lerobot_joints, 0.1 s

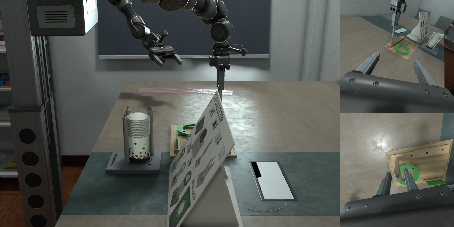R joints 85 -19 -129 35 -62 27 -27, 609 20 190, 0 0 -100, -1 -100 0, 32. L joints 53 73 -110 101 16 33 -127, 427 324 214, 40 -86 -31, -91 -42 2, 88. Torso joints 866. Base. Camera 352 -1556 625, 4 94 -33, 100 -4 -1
{"right_j1.pos": 85.0, "right_j2.pos": -19.4, "right_j3.pos": -129.4, "right_j4.pos": 35.2, "right_j5.pos": -62.1, "right_j6.pos": 26.7, "right_j7.pos": -26.6, "right_grip.pos": 29, "left_j1.pos": 53.3, "left_j2.pos": 73.5, "left_j3.pos": -109.6, "left_j4.pos": 100.9, "left_j5.pos": 15.9, "left_j6.pos": 32.7, "left_j7.pos": -126.9, "left_grip.pos": 80, "t1.pos": 865.8, "forward.pos": 0.0, "left.pos": 0.0, "turn_left.pos": 0.0}

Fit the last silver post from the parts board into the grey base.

{"right_j1.pos": 85.1, "right_j2.pos": -19.2, "right_j3.pos": -129.0, "right_j4.pos": 35.8, "right_j5.pos": -62.2, "right_j6.pos": 26.3, "right_j7.pos": -26.5, "right_grip.pos": 0, "left_j1.pos": 53.3, "left_j2.pos": 73.5, "left_j3.pos": -109.6, "left_j4.pos": 101.0, "left_j5.pos": 15.9, "left_j6.pos": 32.7, "left_j7.pos": -126.9, "left_grip.pos": 80, "t1.pos": 865.8, "forward.pos": 0.0, "left.pos": 0.0, "turn_left.pos": 0.0}
